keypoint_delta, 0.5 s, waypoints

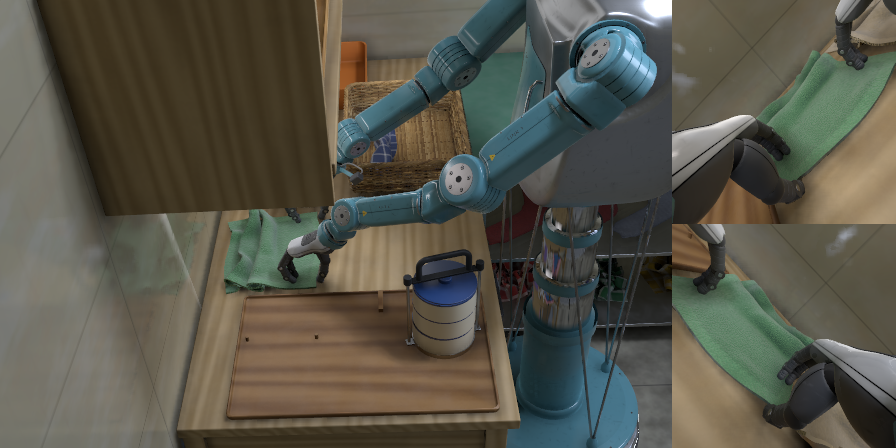R -153 1205 1526, -5 100 -1, -99 -5 -12, 41, tips 15 19 124, 21 74 125, 4 76 125. L -151 1205 1315, -5 100 1, 99 5 -16, 41, tips 15 -20 124, 21 -75 125, 4 -77 125. Base. Camera 1221, -5 63 78, 100 7 0

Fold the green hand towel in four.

R500503500505500501495499499t500497501i500504501m500499501 L500503499472498505528501496t501484498i500512499m500510498 B500500500
